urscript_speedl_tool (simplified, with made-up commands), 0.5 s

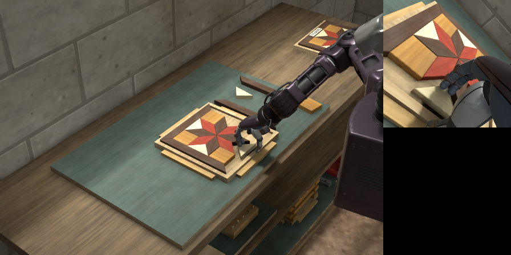R 155 1041 1314, 2 100 -2, -78 2 63, 44, tips 13 9 104, 21 65 105, 5 66 105, -8 35 47, -18 35 43. Base. Camera 1924, -1 60 80, 100 1 0

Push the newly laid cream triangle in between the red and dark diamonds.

speedl(in_tool([0.000, -0.059, 0.024, 0.10, -0.01, -0.02]), a=5)
rq_move(128)
set_thumb([0.000, 0.002, 0.000])
set_index([-0.002, 0.000, 0.000])
set_middle([0.000, 0.000, 0.000])
set_ring([0.000, 0.003, 0.010])
set_little([0.000, -0.003, 0.006])
set_base([0.000, 0.000, 0.000])
